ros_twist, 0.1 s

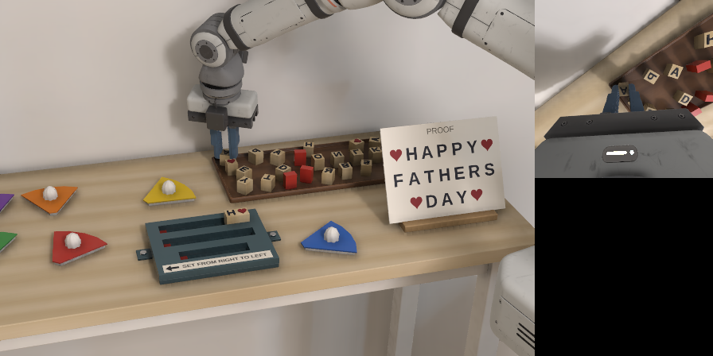R 711 315 31, 13 -12 -98, -67 -74 0, 17. Base. Camera -492 886 743, 76 -41 -50, -47 -88 1

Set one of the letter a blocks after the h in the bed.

twist: {linear: {x: -0.004, y: 0.003, z: 0.108}, angular: {x: 0.00, y: 0.01, z: 0.04}}
gripper: {position: 0.000}
cmd_vel: {linear: {x: 0.000, y: 0.000}, angular: {z: 0.00}}
